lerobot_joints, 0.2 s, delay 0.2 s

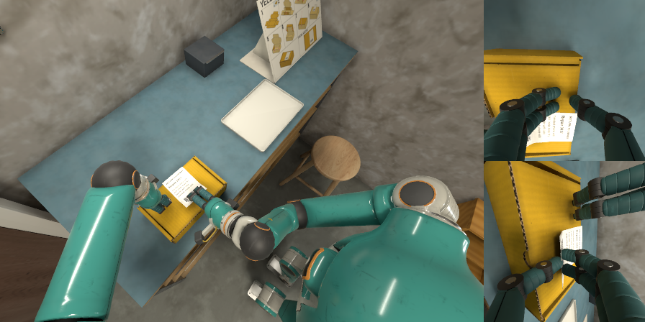R joints 62 -8 -35 113 -31 -111 38, 509 52 942, 81 -4 -58, 58 -3 82, 0, tips 0 -11 143, 12 3 144, -12 3 144. L joints 131 55 -108 82 119 -65 -137, 593 119 935, 8 -15 -99, 100 -4 8, 12, tips 0 15 146, 12 -13 145, -12 -14 147. Torso joints 407. Base. Camera 355 146 1552, 19 -39 -90, -78 -62 11
{"right_j1.pos": 62.0, "right_j2.pos": -8.4, "right_j3.pos": -35.4, "right_j4.pos": 113.4, "right_j5.pos": -30.9, "right_j6.pos": -110.7, "right_j7.pos": 38.2, "right_grip.pos": 0, "right_thumb_x.pos": 0.0, "right_thumb_y.pos": -10.9, "right_thumb_z.pos": 142.7, "right_index_x.pos": 11.5, "right_index_y.pos": 3.1, "right_index_z.pos": 144.1, "right_middle_x.pos": -11.5, "right_middle_y.pos": 2.8, "right_middle_z.pos": 144.1, "left_j1.pos": 131.4, "left_j2.pos": 54.5, "left_j3.pos": -108.0, "left_j4.pos": 82.2, "left_j5.pos": 119.4, "left_j6.pos": -65.0, "left_j7.pos": -136.8, "left_grip.pos": 9, "left_thumb_x.pos": 0.0, "left_thumb_y.pos": 15.2, "left_thumb_z.pos": 145.5, "left_index_x.pos": 11.5, "left_index_y.pos": -13.0, "left_index_z.pos": 145.5, "left_middle_x.pos": -11.5, "left_middle_y.pos": -14.1, "left_middle_z.pos": 146.9, "t1.pos": 407.5, "forward.pos": 0.0, "left.pos": 0.0, "turn_left.pos": 0.0}

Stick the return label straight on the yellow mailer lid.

{"right_j1.pos": 65.2, "right_j2.pos": -9.0, "right_j3.pos": -32.4, "right_j4.pos": 112.0, "right_j5.pos": -29.9, "right_j6.pos": -111.3, "right_j7.pos": 36.5, "right_grip.pos": 0, "right_thumb_x.pos": 0.0, "right_thumb_y.pos": -0.5, "right_thumb_z.pos": 138.1, "right_index_x.pos": 11.5, "right_index_y.pos": -5.4, "right_index_z.pos": 140.3, "right_middle_x.pos": -11.5, "right_middle_y.pos": -5.7, "right_middle_z.pos": 140.3, "left_j1.pos": 131.0, "left_j2.pos": 54.3, "left_j3.pos": -108.1, "left_j4.pos": 81.9, "left_j5.pos": 119.3, "left_j6.pos": -64.7, "left_j7.pos": -136.9, "left_grip.pos": 10, "left_thumb_x.pos": 0.0, "left_thumb_y.pos": 15.4, "left_thumb_z.pos": 146.0, "left_index_x.pos": 11.5, "left_index_y.pos": -14.8, "left_index_z.pos": 146.6, "left_middle_x.pos": -11.5, "left_middle_y.pos": -14.4, "left_middle_z.pos": 147.1, "t1.pos": 407.1, "forward.pos": 0.0, "left.pos": 0.1, "turn_left.pos": 0.0}
